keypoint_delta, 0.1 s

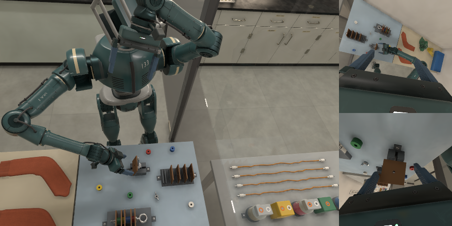R -78 1063 389, 60 79 8, -43 23 87, 96. L -54 499 470, -20 83 -52, -93 -33 -18, 110. Base. Camera 1153, 10 83 55, 99 -12 0

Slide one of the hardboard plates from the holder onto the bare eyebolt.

R525486501469526488523481513 L500500500 B500500500
